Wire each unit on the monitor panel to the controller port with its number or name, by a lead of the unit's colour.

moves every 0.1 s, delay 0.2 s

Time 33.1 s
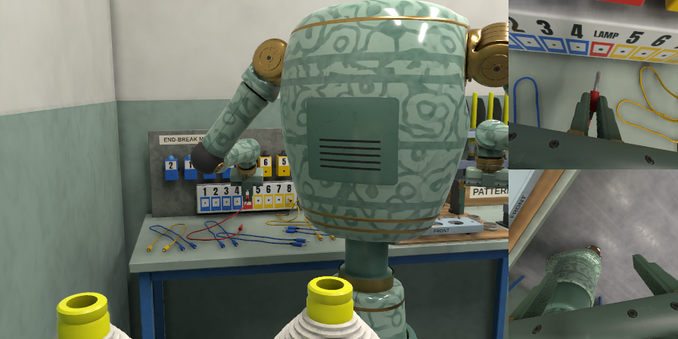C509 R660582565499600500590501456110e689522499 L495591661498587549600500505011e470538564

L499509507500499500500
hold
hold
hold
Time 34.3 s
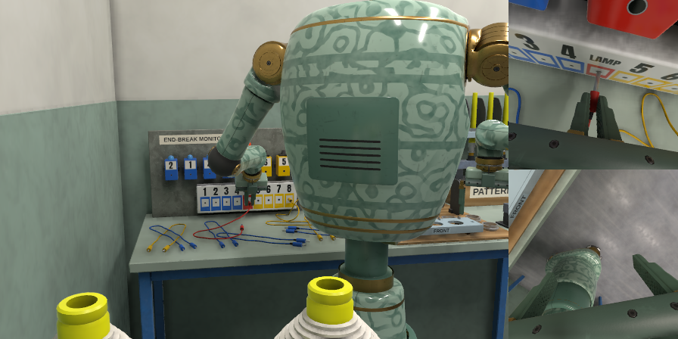C509 R660582565499600500590501456110e689522499 L496596672493586550599500514011e480542575

L499500511
L499500511
L499499512
L499499513
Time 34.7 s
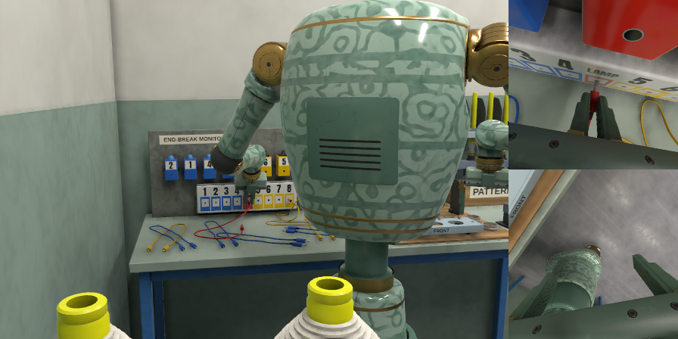C509 R660582564499600500590501456110e689522499 L495596676493587549599500514011e482541578

L498499515
L498499515
L499499511
L499499508
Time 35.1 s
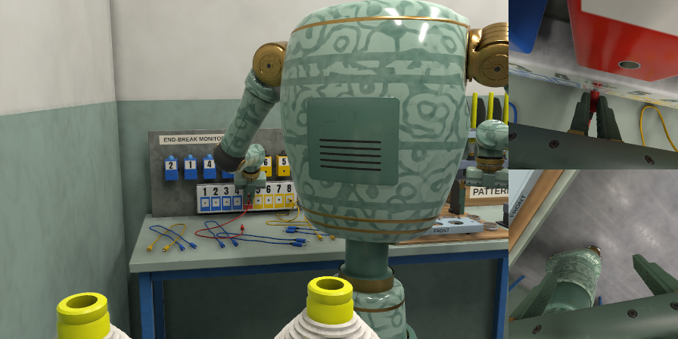C509 R660582564499600500590501456110e689522499 L495596679493587548599500514011e483540582

hold
hold
L500499503
L500499500
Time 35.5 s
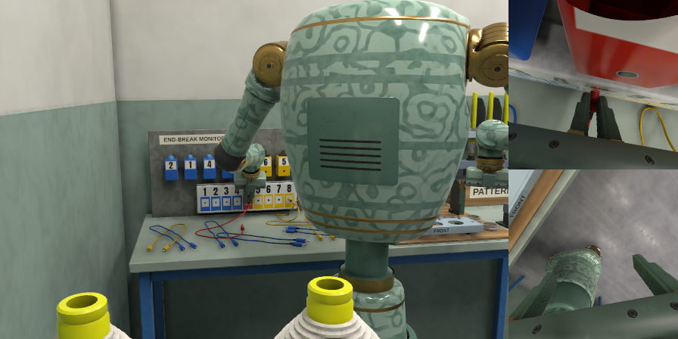C509 R660582564499600500590501456110e689522499 L495596679493587548599500514011e484540583

L501499499
L501499499501500500510
hold
hold
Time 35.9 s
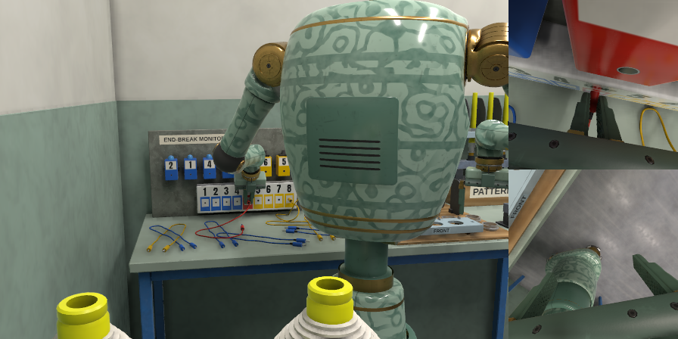C509 R659582565499600500590501456110e689522499 L495596679492587550599500514011e483540581

hold
L500498498
L500491492
L501482483
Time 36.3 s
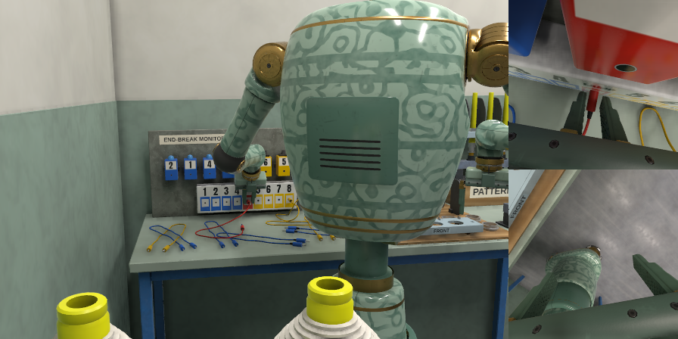C509 R660582565499600500590501456110e689522499 L495596679493586550599500514021e483540581

L501475471500501500500
L500472460
L497477452500503500500
L495487449500505500503
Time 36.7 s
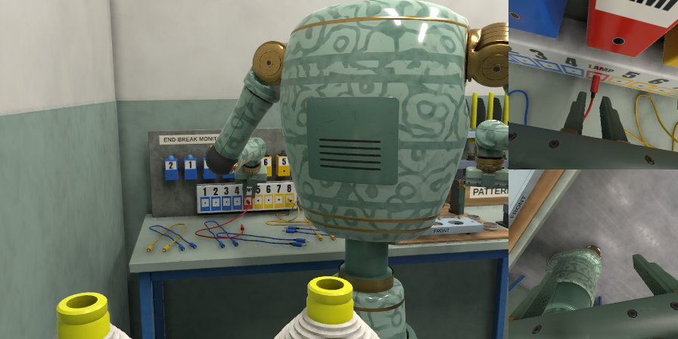C509 R660582565499600500590501456110e689522499 L496588670493586550599500514021e479541575

L493504450500506499500
L491520453501506499500
L491534462501505500500
L493542472500503500500
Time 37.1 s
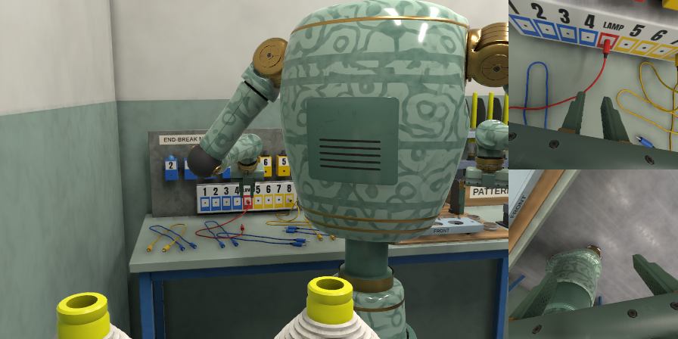C509 R660582565499600500590501456110e689522499 L494584651497586551600500508024e469539556

L496537484500502500500
L498526493
L499513497
L500504499
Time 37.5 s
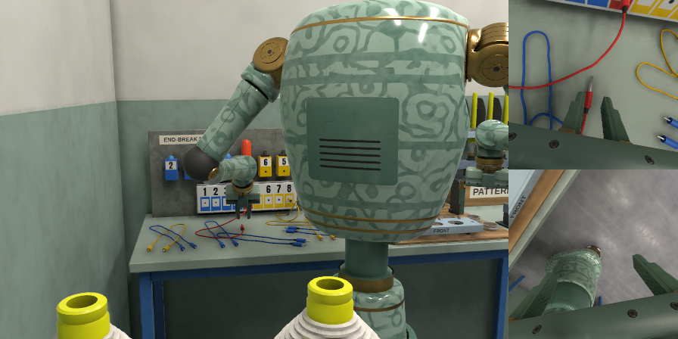C509 R660582565499600500590501456110e689522499 L492601638500586552600499502024e468539543

hold
hold
L499504501499498501500
L499508502499497501500
L499512501499497501500
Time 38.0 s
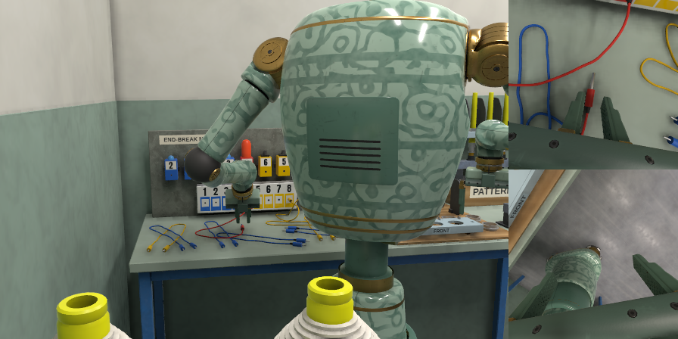C509 R660582565499600500590501456110e689522499 L491603638500586552600499502024e469540542

L498512501
L498509500500500500500
L499506500
L500503500
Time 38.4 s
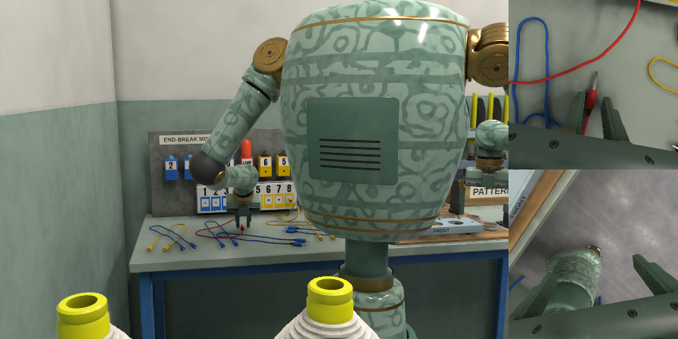C509 R660582565499600500590501456110e689522499 L491608639497586550600501506024e472542544

hold
hold
L500500500500500500476
hold
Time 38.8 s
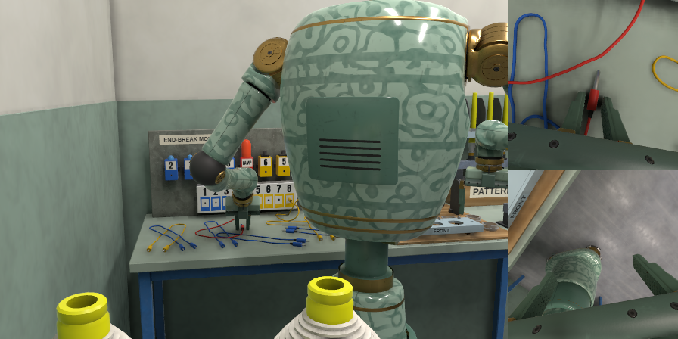C509 R660582565499600500590501456110e689522499 L491610639497586551600501505024e472542544

hold
hold
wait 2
L500488500
L501474501
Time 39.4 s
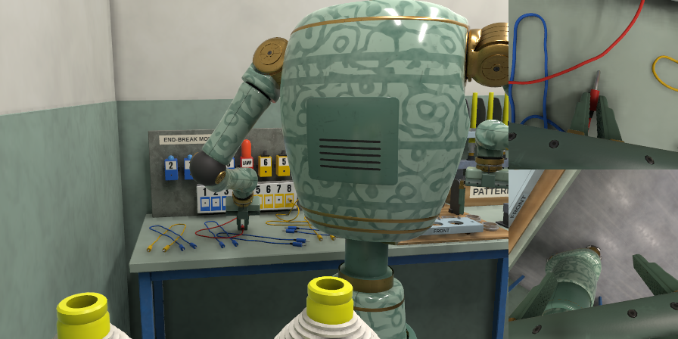C509 R660582565499600500590501456110e689522499 L491610639497586551600501505011e472542544

L503460503500499500500
L506452506500498500500
L508447512499497500500
L509448518499497500500e496497525
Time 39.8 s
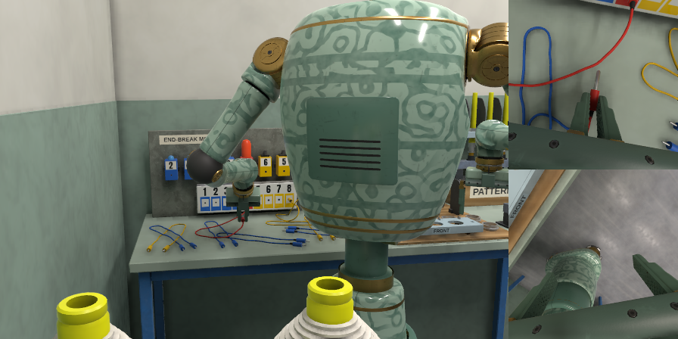C509 R660582565499600500590501456110e689522499 L491600639497586551600501506011e470540544

L510452525499496499500e500498535
L510458533500495499500e506499543
L508468542500496500500
L504479547
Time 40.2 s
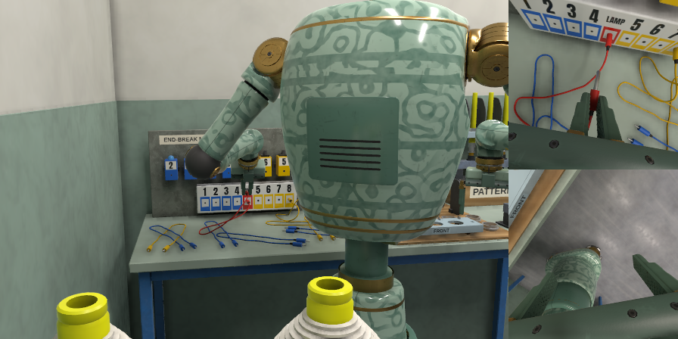C509 R660582565499600500590501456110e689522499 L495578646495587550599500510011e468539553

L500490539500499500500
L499497526
L499499512
L499500504
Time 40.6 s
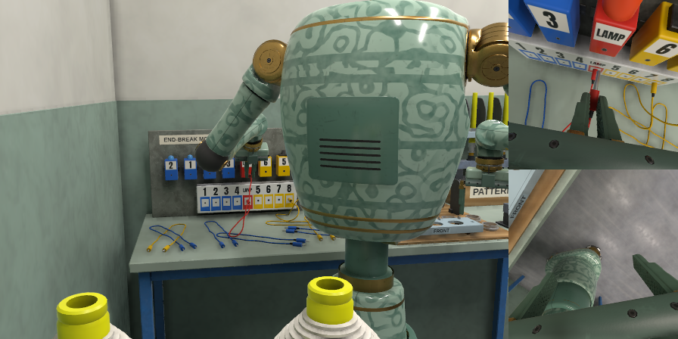C509 R660582565499600500590501456110e689522499 L497569664493587549599500514011e472538572

L500500500
hold
hold
hold
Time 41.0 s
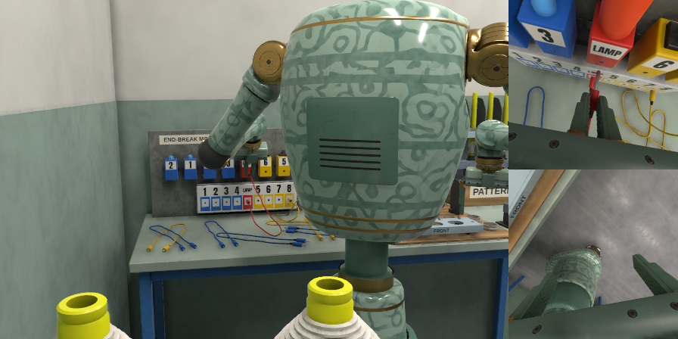C509 R660582565499600500590501456110e689522499 L496568668493587549599500514011e473537575

hold
hold
L500500503
L500500506
L500500507
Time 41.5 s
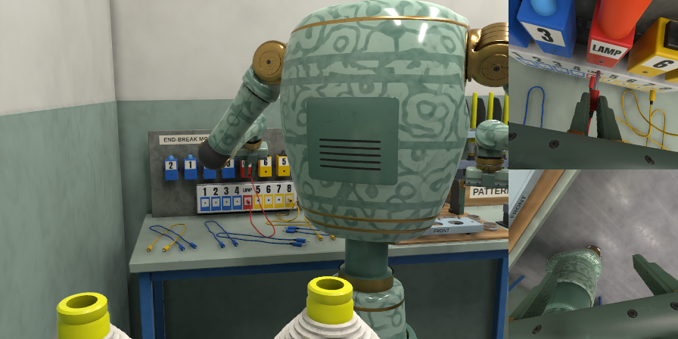C509 R660582565499600500590501456110e689522499 L496569668493587549599500514011e473537575

L499499506
L499499506
L499499507
L499499509
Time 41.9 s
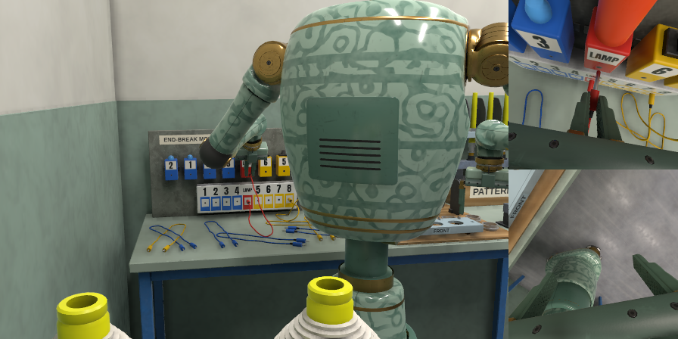C509 R660582565499600500590501456110e689522499 L496569670493587549599500514011e474537577

L498499510
L499500510
L499500511
L498500512
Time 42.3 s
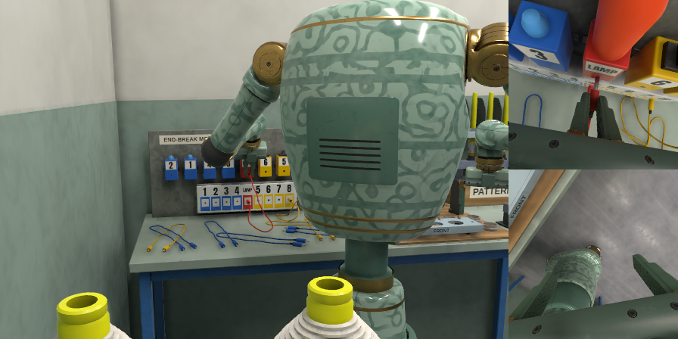C509 R660582565499600500590501456110e689522499 L496569674493587549599500514011e475536580

L498499513
L498499513502500500500
L498499513
hold
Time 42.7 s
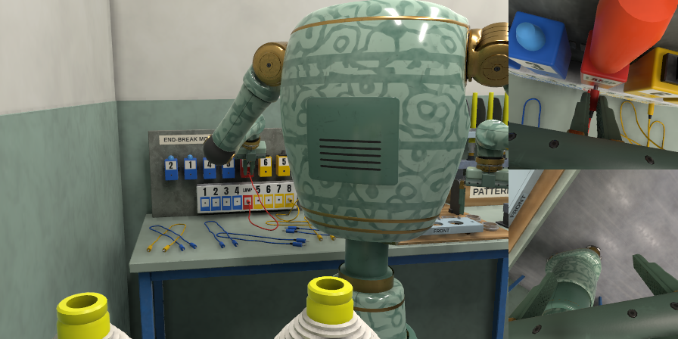C509 R660582564499600500590501456110e689522499 L495569677493587548599500514011e477535583

hold
hold
hold
hold
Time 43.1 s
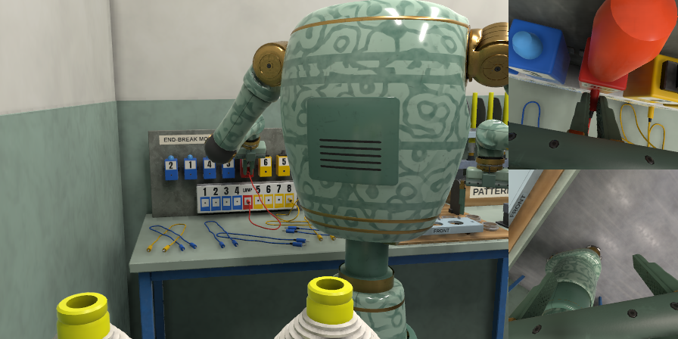C509 R660582564499600500590501456110e689522499 L495569679493587548599500514011e477535584

hold
L500499503
L500499499
L501498498
L501498499501500500510
L501498499
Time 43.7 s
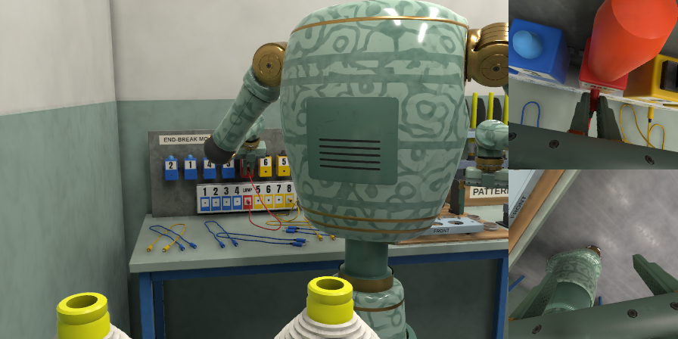C509 R660582565499600500590501456110e689522499 L495569679493587549599500514011e477535584

hold
hold
L500500498
L503496488
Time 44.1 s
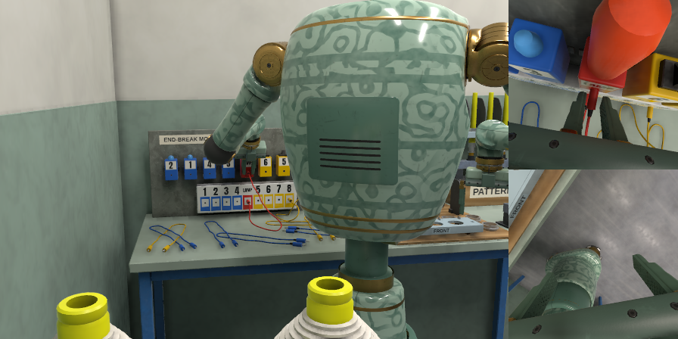C509 R660582565499600500590501456110e689522499 L495568678493587550599500514021e477535583

L507492476500499500500
L515493462500494500500
L523499453500486500500
L531508452500476500500
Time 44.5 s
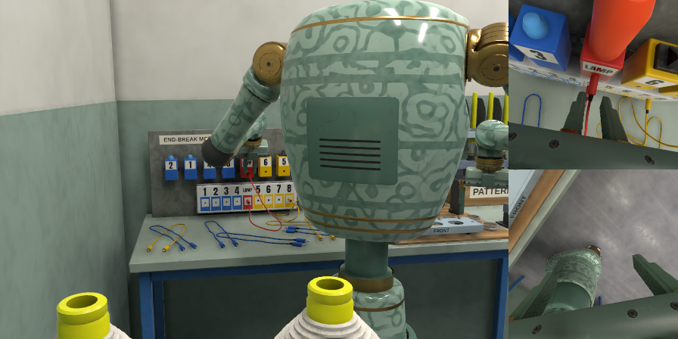C509 R660582565499600500590501456110e689522499 L497566671492586550599500516021e475536580

L535517456500468500500
L537525462500463500500
L538530466500461500503
L538535469500462500500
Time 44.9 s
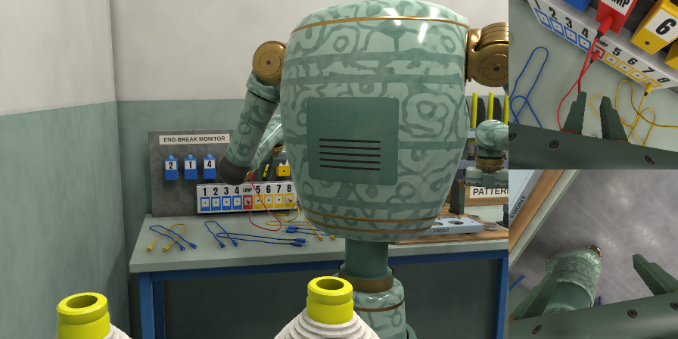C509 R660582565499600500590501456110e689522499 L511571652475586544586499551021e488547569

L537540472500464500500e561508488
L533545477500470501500e543502494
L528547483501479501500
L518539490501489500500
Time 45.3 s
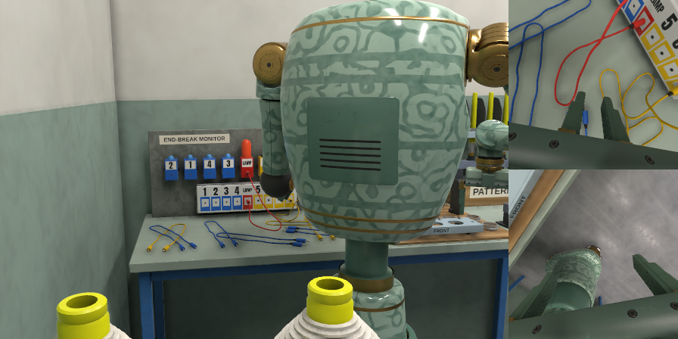C509 R660582565499600500590501456110e689522499 L525585641458587526551499586024e517555563

L508527495500496499500
L502514498
hold
hold
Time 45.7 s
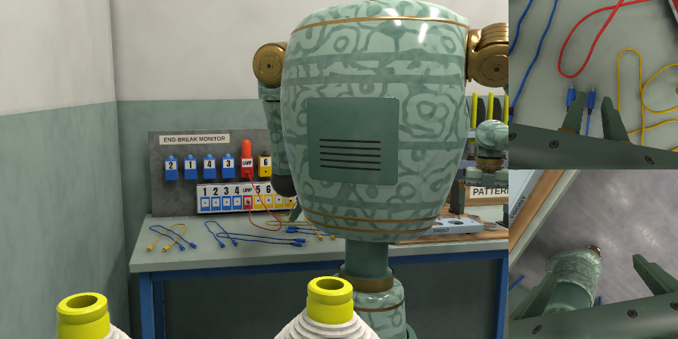C509 R660582565499600500590501456110e689522499 L533603636452586517532499595024e524555563

hold
hold
L500505500499498499500
L500510501498496498500
L499512501498497498500
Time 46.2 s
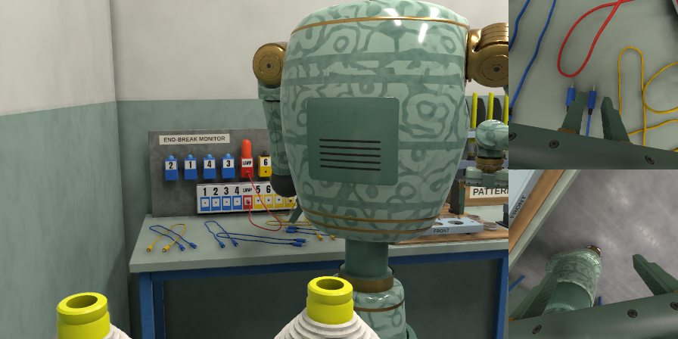C509 R660582565499600500590501456110e689522499 L533603636453587517532499595024e524555563

L499512501
L499510500
L500506500
L500503500
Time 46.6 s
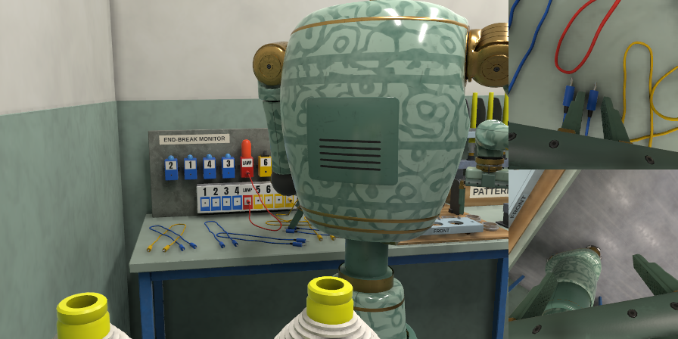C509 R660582565499600500590501456110e689522499 L533609637454588513529500596024e524554565

hold
hold
L500500499500500500475
hold
hold
